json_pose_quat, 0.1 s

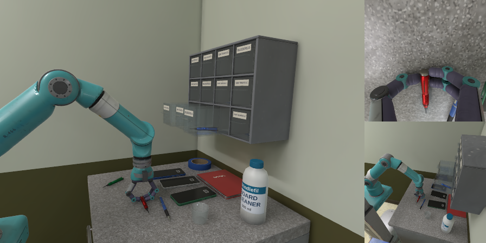R 146 -429 -1, 0 0 -100, 6 -100 0, 10, tips 0 -14 108, 10 11 109, -10 12 109. Camera -521 -312 372, 92 -35 -15, -35 -94 2
{"arm": {"position": [0.146, -0.429, -0.001], "rotation": [0.000, -1.000, -0.031, -0.002], "gripper": 0.010, "thumb": [0.000, -0.014, 0.108], "index": [0.010, 0.011, 0.109], "middle": [-0.010, 0.012, 0.109]}}

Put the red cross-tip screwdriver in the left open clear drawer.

{"arm": {"position": [0.146, -0.429, -0.003], "rotation": [0.001, -1.000, -0.031, -0.002], "gripper": 0.008, "thumb": [0.000, -0.012, 0.106], "index": [0.010, 0.010, 0.109], "middle": [-0.010, 0.010, 0.108]}}
